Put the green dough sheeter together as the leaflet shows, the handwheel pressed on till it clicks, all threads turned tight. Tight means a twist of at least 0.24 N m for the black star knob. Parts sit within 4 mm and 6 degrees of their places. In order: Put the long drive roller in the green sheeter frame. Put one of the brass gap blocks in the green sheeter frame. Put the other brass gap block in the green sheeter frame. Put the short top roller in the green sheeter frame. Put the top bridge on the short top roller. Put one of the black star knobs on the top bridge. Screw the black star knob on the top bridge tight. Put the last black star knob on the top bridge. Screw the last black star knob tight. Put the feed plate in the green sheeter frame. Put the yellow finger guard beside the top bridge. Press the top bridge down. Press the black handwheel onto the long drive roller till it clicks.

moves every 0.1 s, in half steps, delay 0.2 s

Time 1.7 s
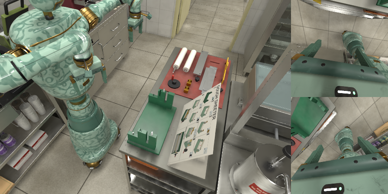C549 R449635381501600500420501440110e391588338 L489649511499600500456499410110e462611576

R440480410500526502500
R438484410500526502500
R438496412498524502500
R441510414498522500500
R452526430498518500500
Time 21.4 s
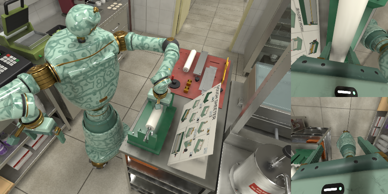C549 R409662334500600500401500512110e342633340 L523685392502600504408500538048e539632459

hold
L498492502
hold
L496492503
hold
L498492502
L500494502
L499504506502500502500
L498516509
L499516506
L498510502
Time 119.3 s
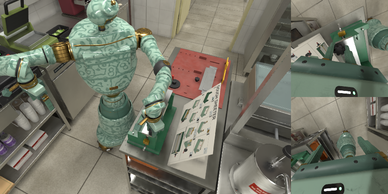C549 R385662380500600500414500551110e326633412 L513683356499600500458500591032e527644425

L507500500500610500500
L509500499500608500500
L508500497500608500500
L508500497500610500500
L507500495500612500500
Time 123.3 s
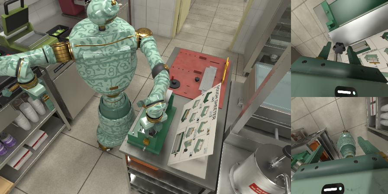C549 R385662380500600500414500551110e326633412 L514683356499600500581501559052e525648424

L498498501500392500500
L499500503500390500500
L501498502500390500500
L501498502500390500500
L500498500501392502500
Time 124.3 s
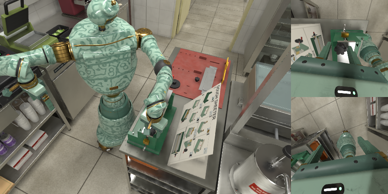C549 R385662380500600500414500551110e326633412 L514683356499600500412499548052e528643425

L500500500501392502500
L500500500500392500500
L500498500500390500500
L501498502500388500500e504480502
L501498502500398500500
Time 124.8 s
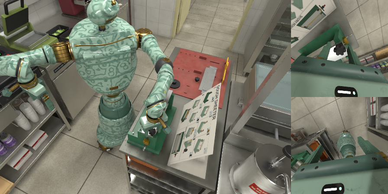C549 R385662380500600500414500551110e326633412 L514683356499600500412499452052e528640426

L501498502500436500500
L498498501500476500500
hold
hold
L501500502500502500460
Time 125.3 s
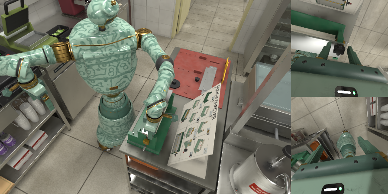C549 R385662380500600500414500551110e326633412 L514683356499600500464500407052e529636426

L501500502500500500460
L501498502500500500466
L500498500
L500498500498508501500
L500500500498546501500
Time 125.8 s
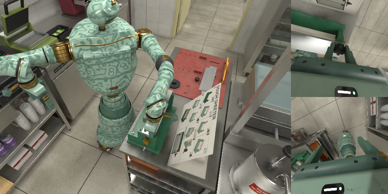C549 R385662380500600500414500551110e326633412 L514683356499600501464500407032e529636426

L500500500500588500500
L498500501500608500500
L499500503500614500500
L499500503500614500500
L502500503500614500500
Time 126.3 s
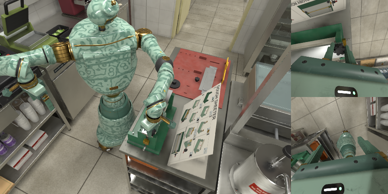C549 R385662380500600500414500551110e326633412 L514683356499600500421500438032e529638426

L502500503500612500500
L502500503500614500500
L505500504500612500500
L505500504500612500500
L507500503500614500500
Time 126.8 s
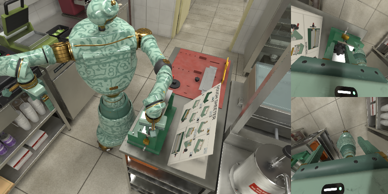C549 R385662380500600500414500551110e326633412 L513683355499600500404499527032e527642425

L507500503501612502500
L507500503501614502500
L508500502500614500500
L508500502500614500500
L509502499500612500500
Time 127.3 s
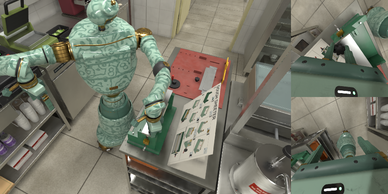C549 R385662380500600500414500551110e326633412 L513683356499600500484500599032e526646425

L509502499500612500500
L508502497500612500500
L508502497500612500500
L508502497500608500500
L507502495500588500500
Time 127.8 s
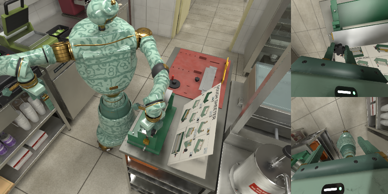C549 R385662380500600500414500551110e326633412 L513683357499600500577501564032e525648425

L505502497498566501500
L504502495498556501500
L504502495498552501500
L504502495498552501500
L502502496498548501500
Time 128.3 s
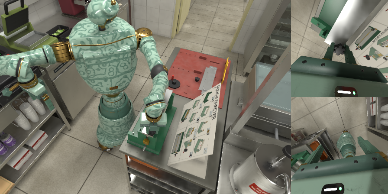C549 R385662380500600500414500551110e326633412 L514683357499600501600501494032e523650424

L502502496498530501500
hold
hold
L502500499500500500500
hold
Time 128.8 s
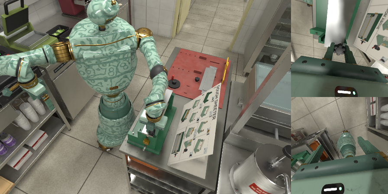C549 R385662380500600500414500551110e326633412 L514683357499600501593501463032e523650424

hold
hold
L500500500
hold
hold
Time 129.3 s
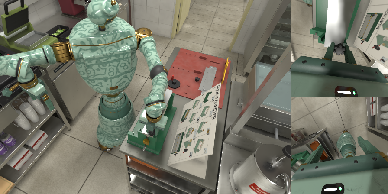C549 R385662380500600500414500551110e326633412 L514683357499600501593501463032e523651424

hold
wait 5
L500500500500500500518
hold
hold
hold
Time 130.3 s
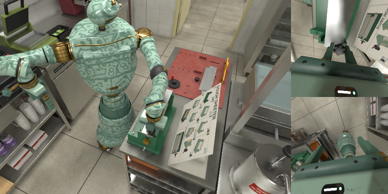C549 R385662380500600500414500551110e326633412 L514683357499600501593501462048e523651424

L500492500
L501478497498502501500e503480501
L503458501e507464500
L506432505e512444504
L516422520e535440512
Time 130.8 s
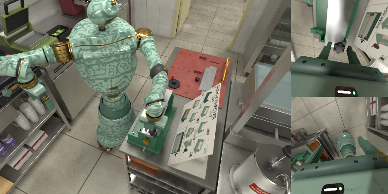C549 R385662380500600500414500551110e326633412 L514680356499600500592501462050e523649424

L535432544499498498500e579448531
L552454566e610462551
L564478583501500502500e618472567
L567498588e610488573
L563516585
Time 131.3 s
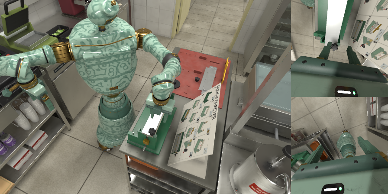C549 R385662380500600500414500551110e326633412 L520666364500600499593500462050e538636430

L552532573
L535544548
L521546527
L509538513
L503524505
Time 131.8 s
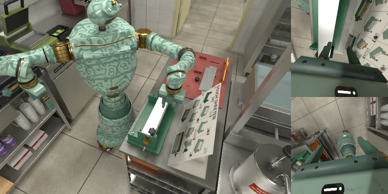C549 R385662380500600500414500551110e326633412 L535670383499600500592500462050e560639447

L501514502
hold
L498502501
hold
hold
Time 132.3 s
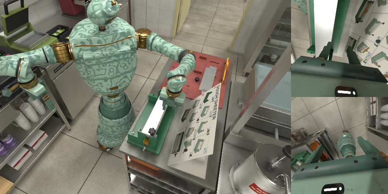C549 R385662380500600500414500551110e326633412 L536677385499600500592501462050e562643449

hold
B498502500
B492507500
B483514500
B474521500
B467527501
B463531501
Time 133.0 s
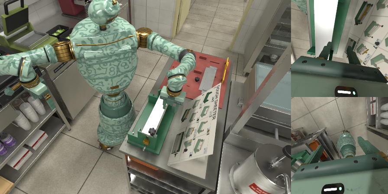C549 R386662383500600501414500551110e328633416 L537677388499600501592501462050e563643453

B461533501
B463531500
B466528500
B472523501
B481516501
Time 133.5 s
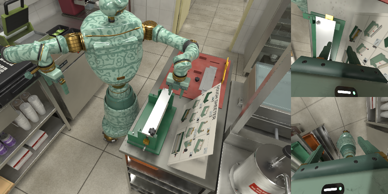C549 R396662407500600500414500550110e336633439 L546677413499600500593501462050e572643476

B490508500
hold
L498500497
hold
hold
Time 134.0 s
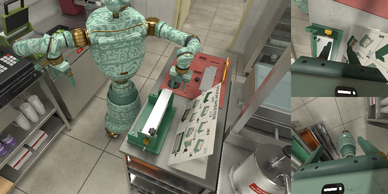C549 R400662418500600500414500550110e340633450 L550677423499600500593501462050e576644487

hold
hold
L501484502500496500500
L506466508500490500500
L520452525500480500500
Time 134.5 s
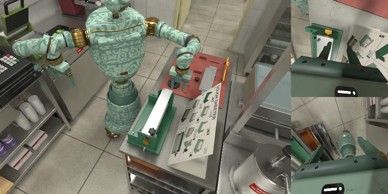C549 R399662418500600500414500550110e340633450 L550677423499600500593501462050e576643487

L533452545500472500500
L547470562500466500500
L556492573500464500500
L558508575500462500500
L555516571500460500500
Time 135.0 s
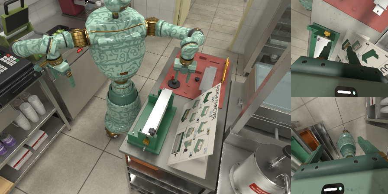C549 R399662418500600500414500550110e340633450 L556667431499600500598501481050e581635495

L552520566501460502500
L551522565503460501500
L547524562502460499500
L547524562500462500500
L547526562500462500500
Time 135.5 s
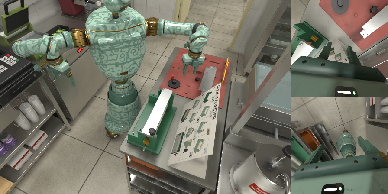C549 R399662418500600500414500550110e340633450 L571671449499600500599501517050e591637516

L546528561501462502500
L546532561503460501500
L548532560502460499500
L548534560502460499500
L545536559500462500500
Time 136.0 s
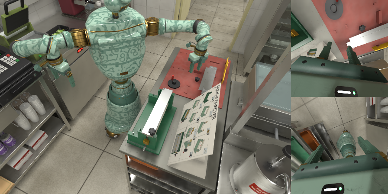C549 R399662418500600500414500550110e340633450 L583679465499600500586501551050e594640535

L547544562500460500500
L547550562500460500500
L545562559500462500500
L539570551500464500500
L526570535500470500500
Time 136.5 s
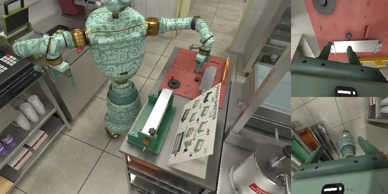C549 R399662418500600500414500550110e340633450 L595690481499600500562501578050e592643553

L516566520499478498500
L506548508499488498500
L502532503
L500516500500498500500
L500510500
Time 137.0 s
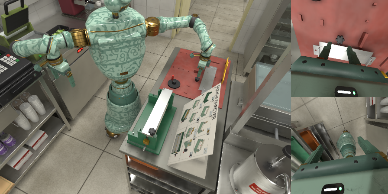C549 R399662418500600500414500550110e340633450 L601706489499600500542501591050e591644561

hold
L498500501
hold
hold
hold
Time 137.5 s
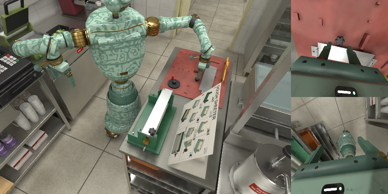C549 R399662418500600500414500550110e340633450 L602710489499600500541500591050e591644560

L500500500500504500500
L498502501500510500500
L497508502500518500500
L497512502500524500500
L495514503500530500500
L496518505500534500500
